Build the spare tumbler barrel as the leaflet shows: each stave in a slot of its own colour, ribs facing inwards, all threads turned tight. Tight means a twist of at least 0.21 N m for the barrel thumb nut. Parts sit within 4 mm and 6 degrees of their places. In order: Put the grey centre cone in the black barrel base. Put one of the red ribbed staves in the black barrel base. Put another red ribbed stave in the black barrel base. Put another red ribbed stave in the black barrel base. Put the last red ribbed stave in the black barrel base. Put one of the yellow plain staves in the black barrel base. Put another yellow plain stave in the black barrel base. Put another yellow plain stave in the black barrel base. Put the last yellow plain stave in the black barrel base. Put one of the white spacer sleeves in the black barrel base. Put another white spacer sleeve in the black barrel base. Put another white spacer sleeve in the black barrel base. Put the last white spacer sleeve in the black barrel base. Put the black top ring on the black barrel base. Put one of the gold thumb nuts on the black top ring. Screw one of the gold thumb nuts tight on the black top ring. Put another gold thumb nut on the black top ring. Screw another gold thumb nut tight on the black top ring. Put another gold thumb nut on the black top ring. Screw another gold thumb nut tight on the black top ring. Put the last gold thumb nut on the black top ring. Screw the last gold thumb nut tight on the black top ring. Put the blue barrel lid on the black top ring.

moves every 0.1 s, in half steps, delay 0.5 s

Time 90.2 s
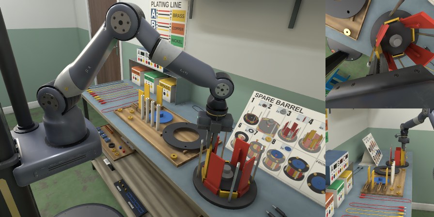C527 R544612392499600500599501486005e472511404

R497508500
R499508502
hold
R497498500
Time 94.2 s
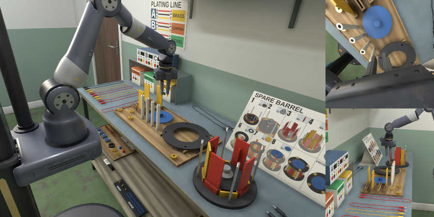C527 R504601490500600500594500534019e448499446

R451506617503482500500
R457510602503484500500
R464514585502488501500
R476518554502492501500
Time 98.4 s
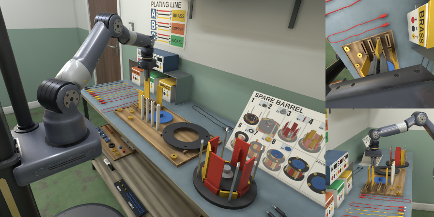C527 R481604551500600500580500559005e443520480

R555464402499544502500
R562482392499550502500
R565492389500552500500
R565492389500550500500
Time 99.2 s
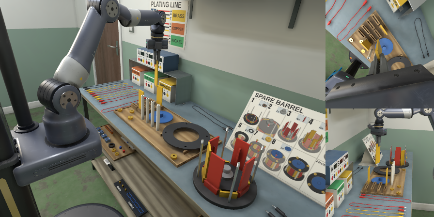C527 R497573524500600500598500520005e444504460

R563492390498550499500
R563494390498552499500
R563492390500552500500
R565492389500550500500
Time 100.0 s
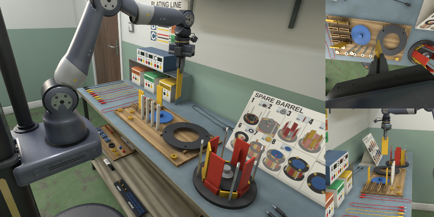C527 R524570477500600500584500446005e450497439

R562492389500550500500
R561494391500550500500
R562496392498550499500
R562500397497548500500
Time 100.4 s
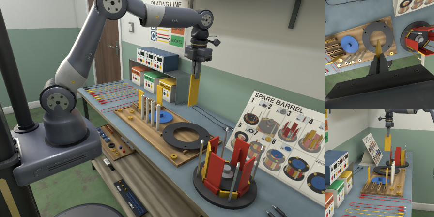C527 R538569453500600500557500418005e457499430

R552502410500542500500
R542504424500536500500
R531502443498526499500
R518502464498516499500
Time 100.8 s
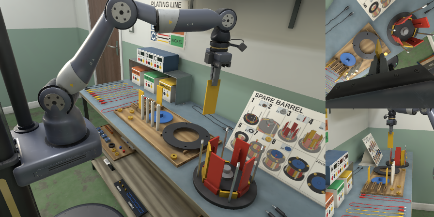C527 R552568429500600500522501402005e467505422

R508500481
R502500494500504500500
hold
hold
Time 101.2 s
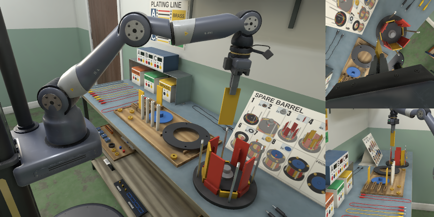C527 R563568411499600500492500400005e479517414

hold
hold
R496498502
R495498504
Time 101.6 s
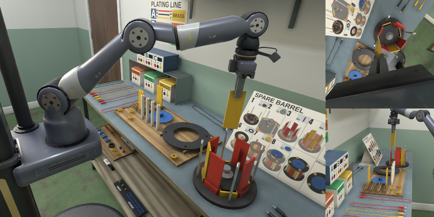C527 R565569407499600500486499401005e482521412

hold
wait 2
R496516499
R495542497501500498500
R497574498
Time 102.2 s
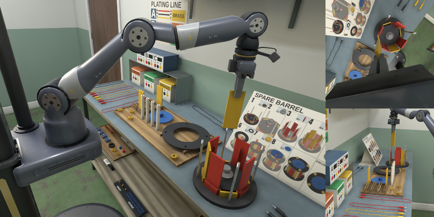C527 R565569408499600500486499401005e482521412

R497598498
R498608499
R498606499
R497590500
R497570500
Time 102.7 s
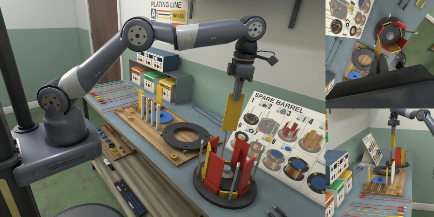C527 R565573408500600500486500401005e481519412

R497548500
R498530499
R498514499
hold
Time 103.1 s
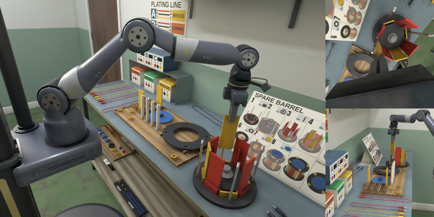C527 R565596407500600500486500401005e482521411

hold
hold
R497500500
R497502500
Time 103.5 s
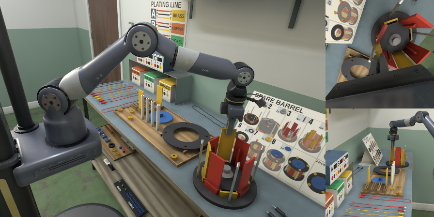C527 R565608407500600500486500401005e484524411

R499504502
R500504500
R498506499
R498508499
R497508500
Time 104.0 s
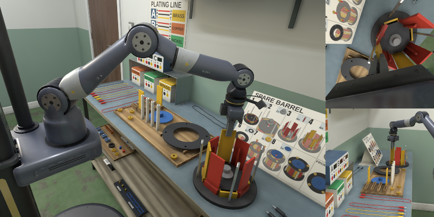C527 R565609407500600500486500401005e484524411

R497508500
R497508500
R498506499
R498506499
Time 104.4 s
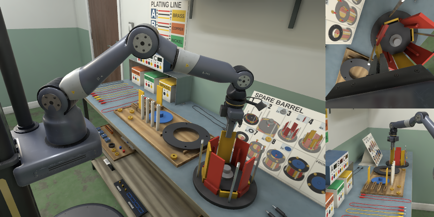C527 R565610407500600500486500401005e485525411

R498508499
R497510500
R497508500
R497508500
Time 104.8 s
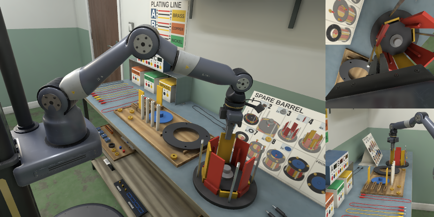C527 R565613407500600500486500401005e485525411

R498508499
hold
R497498500
hold
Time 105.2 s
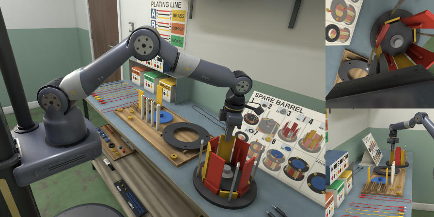C527 R565615407500600500486500401005e486526411

hold
R498498499
hold
hold
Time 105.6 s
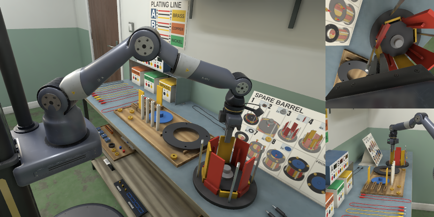C527 R565616407500600500486500401005e486527411

R498498499498500499510
R498498499498500499508
hold
hold
hold
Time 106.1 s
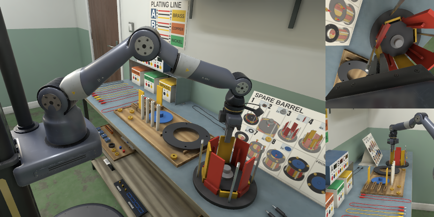C527 R565616407500600500486500401005e486527411

hold
R497478500
R496456502
R495434507
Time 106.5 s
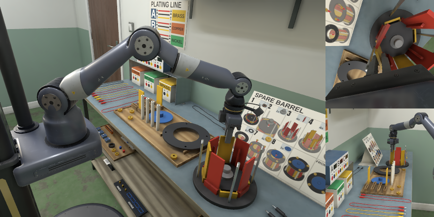C527 R565616407500600499486500401013e486527411

R491424516500502500500
R476434544500508500500
R460454577502514501503
R450478602502516501500
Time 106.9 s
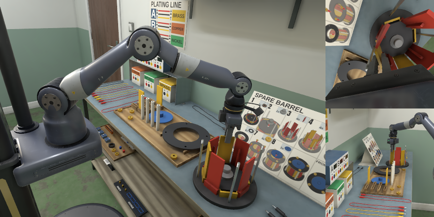C527 R565614407500600499486499401013e485526411

R444492613500518500500
R442502616500520500500
R442504616502520501500
R443506614502520501500
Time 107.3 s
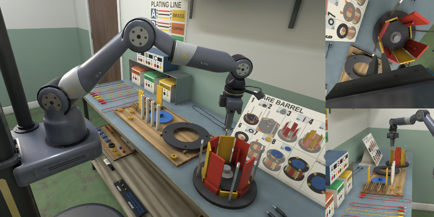C527 R563600412501600499484500401013e481519414

R442506616500520500500
R443506614500518500500
R442506616502518501503
R442506616502520501500
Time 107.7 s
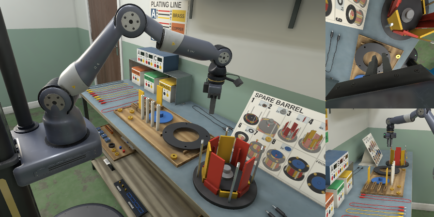C527 R551598436500600499471500404016e472511424

R443506614502520501500
R442506616502520501500
R442506616503520500500
R444506613503520500500
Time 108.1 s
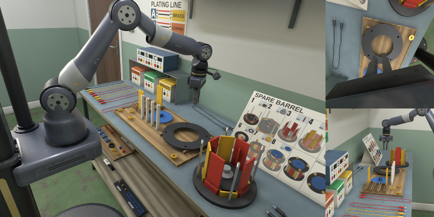C527 R539600461500600499457499410016e466507435

R444506613502518501500
R443506614500518500500
R443506614500520500503
R443506614502520501500
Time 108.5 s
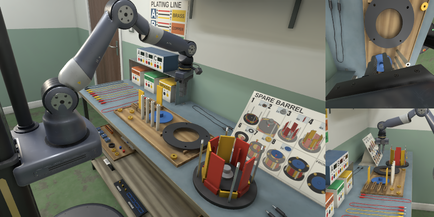C527 R527601486500600499444499417019e461508447

R445508608502518501500
R452510591503516500500
R461514575503514500500
R473518552502508501500
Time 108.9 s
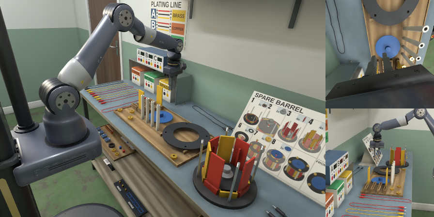C527 R515603512500600499432499426019e457512459

R485520528500504500500
R493512510
hold
hold
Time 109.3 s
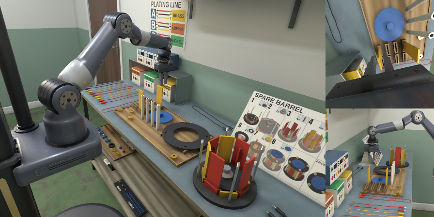C527 R504605535500600499423500436022e454520472

hold
hold
hold
R501498496
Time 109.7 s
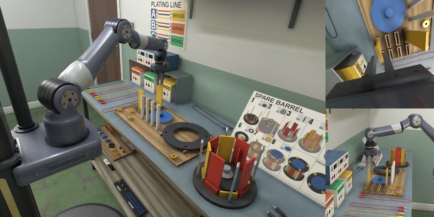C527 R500609543500600499420500440022e453525477

R502498494
hold
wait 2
R501516498
R501534498
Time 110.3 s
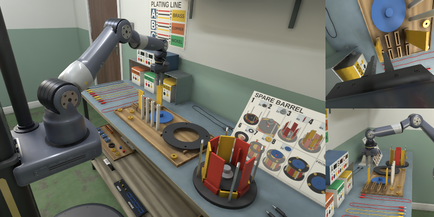C527 R500609543500600500420500440022e453525477

R500540497
R500532497
R500518497
hold
hold
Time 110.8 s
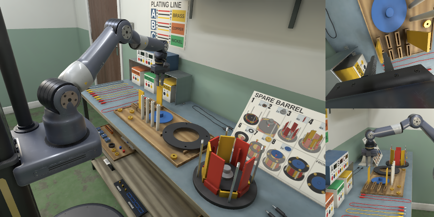C527 R501611543500600500420500440022e453525477

R500498497502502501478
hold
R500498497500500500500
hold
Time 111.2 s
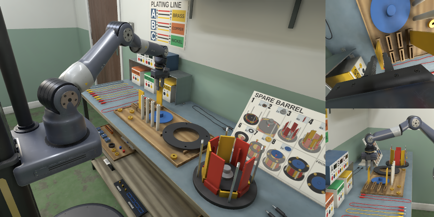C527 R501617543500600500420500440022e455528479

hold
hold
R500478497
R500458497
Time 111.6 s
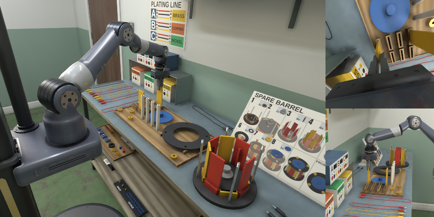C527 R501617543500600500420500441005e455528479

R500446497
R501446491
R511448471500506500500
R525452444500510500500
R536458415500516500500
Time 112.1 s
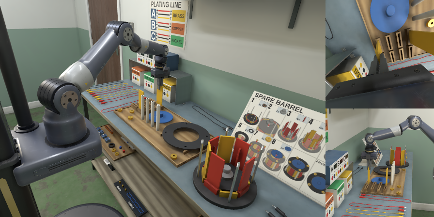C527 R501615543500600500420500440005e454528478

R546460395500520500500
R549462387500520500500
R550464386500520500500
R549464383497522500500
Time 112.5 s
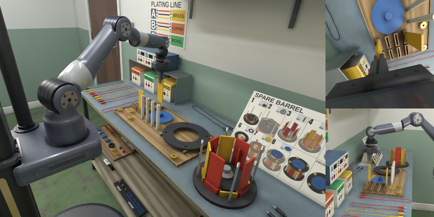C527 R502604539500600500418500443005e453523475

R550464381497522500500
R548464384500522500500
R550464386500522500500
R551464384498522499500
